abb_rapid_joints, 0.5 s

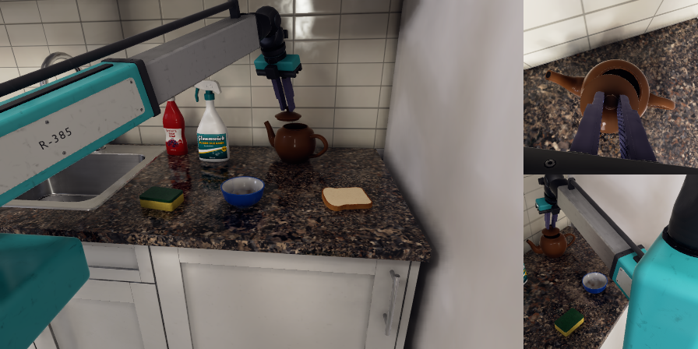R joints -65 103 331 -1 -79 1, 454 849 187, 19 37 -91, 89 -45 0, 19. Torso joints 625. Camera 515 -215 412, -13 91 -40, 99 13 -2
MoveAbsJ [-64.7,103.3,331.1,-0.6,-78.7,1.5], vmax, fine, tool0;
g_MoveTo 18.8;
Set_torso [624.8];

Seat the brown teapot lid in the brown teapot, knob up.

MoveAbsJ [-63.7,103.0,353.1,-0.3,-78.1,0.5], vmax, fine, tool0;
g_MoveTo 0.3;
